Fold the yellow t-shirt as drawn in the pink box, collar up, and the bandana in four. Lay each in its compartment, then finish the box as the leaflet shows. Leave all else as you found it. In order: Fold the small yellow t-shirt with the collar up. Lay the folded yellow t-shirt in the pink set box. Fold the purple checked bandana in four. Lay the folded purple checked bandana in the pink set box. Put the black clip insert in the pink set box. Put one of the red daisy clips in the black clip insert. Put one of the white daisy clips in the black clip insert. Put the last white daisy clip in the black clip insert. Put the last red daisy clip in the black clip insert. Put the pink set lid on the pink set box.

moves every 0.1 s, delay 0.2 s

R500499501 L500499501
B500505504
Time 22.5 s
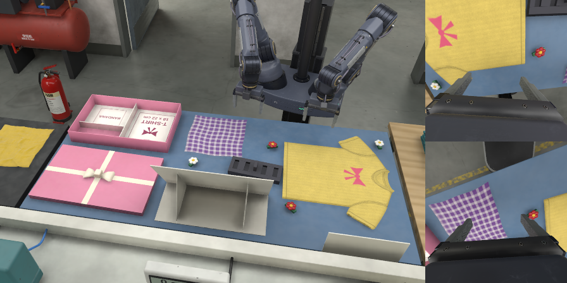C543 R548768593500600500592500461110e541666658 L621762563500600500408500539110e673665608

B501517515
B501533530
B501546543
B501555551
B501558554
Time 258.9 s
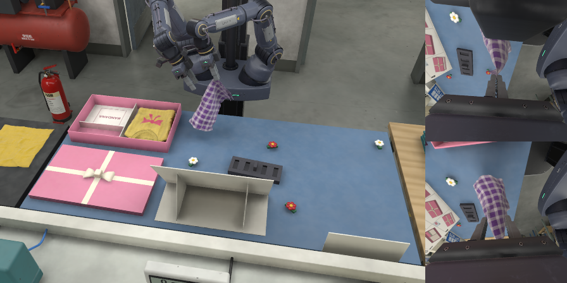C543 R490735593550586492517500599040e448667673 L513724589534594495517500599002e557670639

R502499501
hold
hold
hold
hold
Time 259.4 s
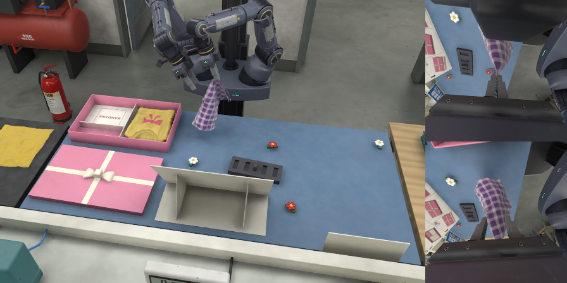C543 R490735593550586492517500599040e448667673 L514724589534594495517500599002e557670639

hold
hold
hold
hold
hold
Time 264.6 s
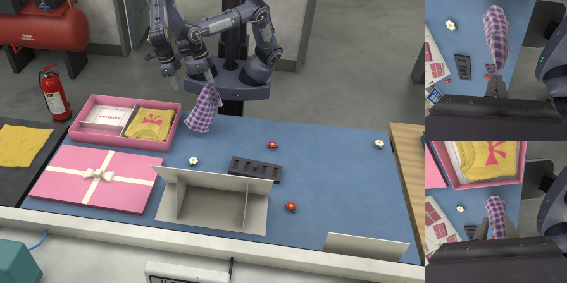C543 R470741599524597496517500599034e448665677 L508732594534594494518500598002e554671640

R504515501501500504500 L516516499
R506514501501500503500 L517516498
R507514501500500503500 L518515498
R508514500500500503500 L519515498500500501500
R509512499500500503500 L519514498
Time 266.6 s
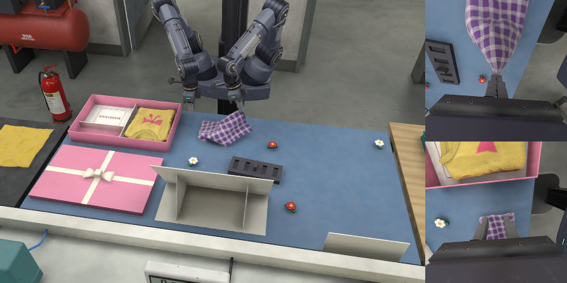C543 R486775597502600499517500599034e457671656 L542766588530595494517500598002e574668636

R508510500500500501500 L510508499
hold
L501501501
R500499501
hold
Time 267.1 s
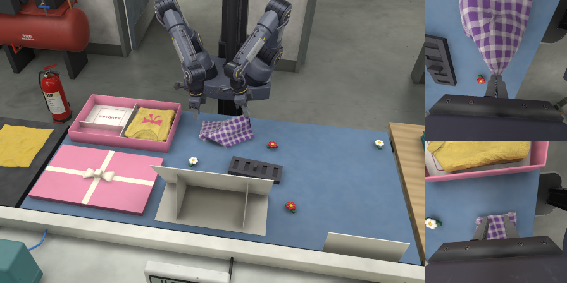C543 R490781597500600500517500599034e460673651 L548771587529596494517500599002e576669635

hold
hold
hold
R499499500
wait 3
R502502500500499500500
R504505498500498500500
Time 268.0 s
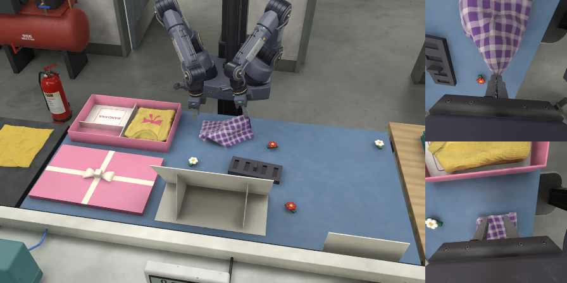C543 R490781597500600500517500599034e460673651 L548771587529596495517500599002e576669635

R506509495500497500500
R507511493500495500500
R508512492500494500500
R508513492500494500500
R508513492500495500500
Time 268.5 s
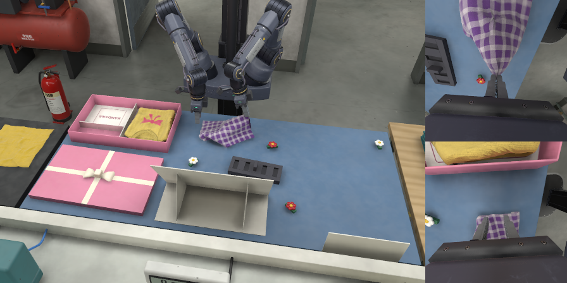C543 R492785594500600500511500599034e461675647 L548771587529596494517500599002e576669635

R508511492500495500500
R507509494500496500500
R505507496499497500500
hold
hold
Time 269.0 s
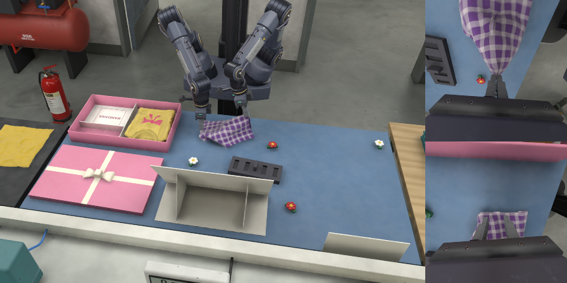C543 R496791590500600501503499600034e464680640 L548771587529596495517500599002e576669635

hold
R501506501
R502514501
R502518501
R502517501500500499500
R501510502
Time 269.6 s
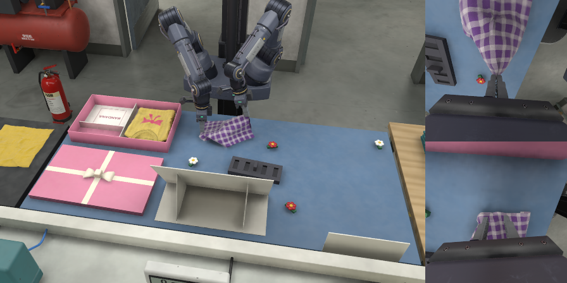C543 R497794590500600500502500600034e465682638 L548771587529596494517500599002e576669635

hold
hold
hold
R500500500
R500501500
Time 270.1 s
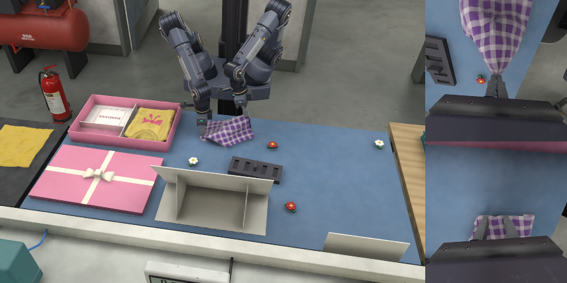C543 R497799590501600500502500600034e465684636 L548771587529596495517500599002e576669635

R500502501
R500502501
R501502501
R501502501
R500502501500500500492
R500502501
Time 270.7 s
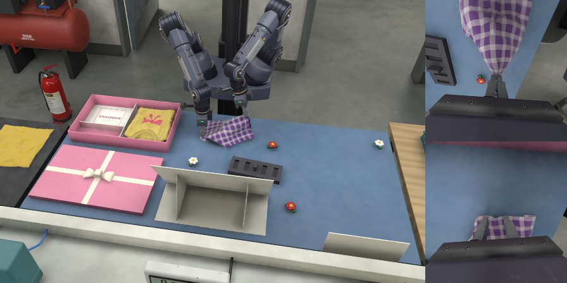C543 R497800590501600500502500600034e465685635 L548771587529596495517500599002e576669635

R500502500
R500503501
hold
R500502502500500500503
R500502501500500500497
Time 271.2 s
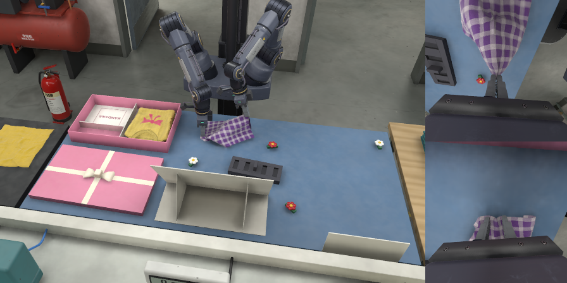C543 R497801590501600500502500600026e466685634 L548771587529596494517500599002e576669635

hold
hold
hold
R499501502
hold
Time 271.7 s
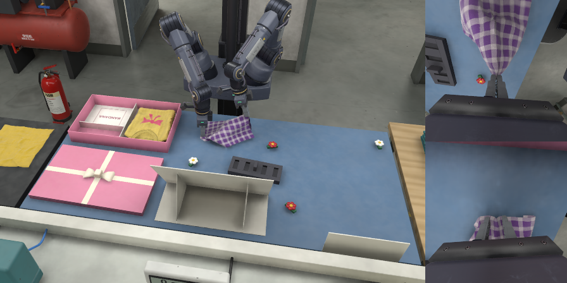C543 R497801590501600500502500600024e466685634 L548771587529596495517500599002e576669635

R500502502500500500494
hold
hold
hold
R500502501500500500495
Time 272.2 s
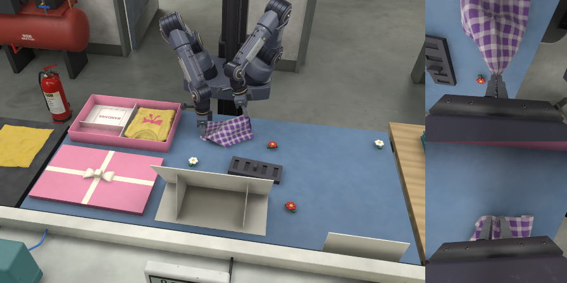C543 R497801590501600500502500600018e466685635 L548771587529596494517500599002e576669635

hold
R500502501500500500494
R500502502501500500494
hold
R500502501500500500495
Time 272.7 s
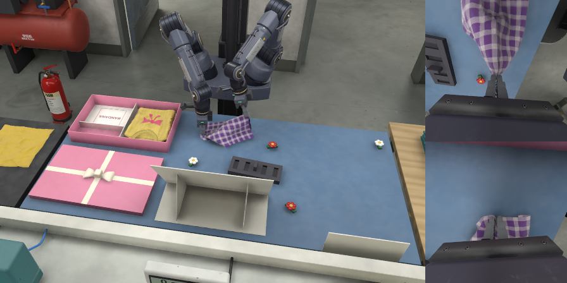C543 R497801590501600500502500600004e466685635 L548771587529596494517500599002e576669635

hold
hold
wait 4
R498498503500501500500 L500498501
R496493504500501499500 L500497501500500501500
R495486505500502498500 L499494502501500503500
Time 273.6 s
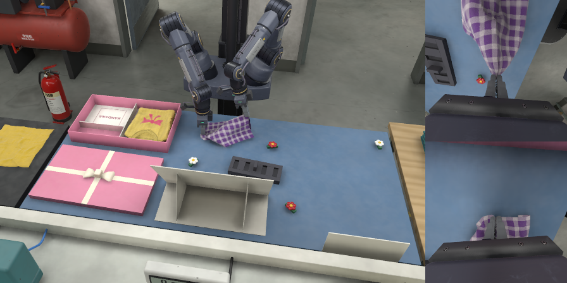C543 R497801590501600500502500600002e466686634 L548771587529596495517500599002e576669635

R495482506500502498500 L500493504501500503500
R494479507499503498500 L500493505501500504500
R494479508500503498500 L500494505501500504500
R494478509 L500494505501500504500
R495479509500502499500 L500494506501500503500
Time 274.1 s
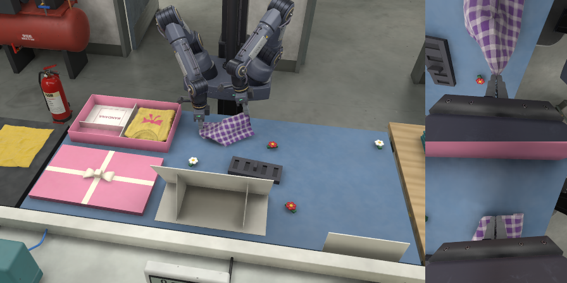C543 R494793592504600499506501600002e462681640 L548768588524597496517500599002e579668637

R495479510500502500500 L500494507500500504500
R495479511500502500500 L500494508500500504500
R496479512500502500500 L501495508501500504500
R496479512500502501500 L500495508501500504500
R496480513501502501500 L500495509501500504500
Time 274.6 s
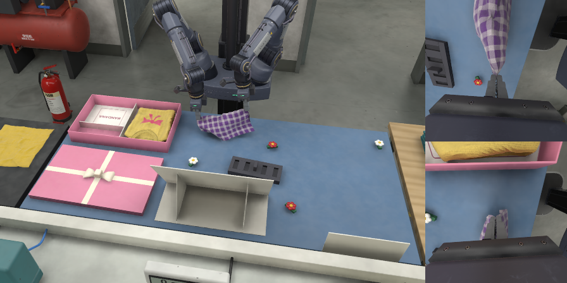C543 R492782597505600499510500600002e458675649 L548766591518598497517500599002e583666640

R496480514501502501500 L501495510500500504500
R497481515 L501496511500500503500
R499482515500502501500 L501496511501500503500
R500483516 L501497512501500504500
R500485516500502501500 L503497513501500504500
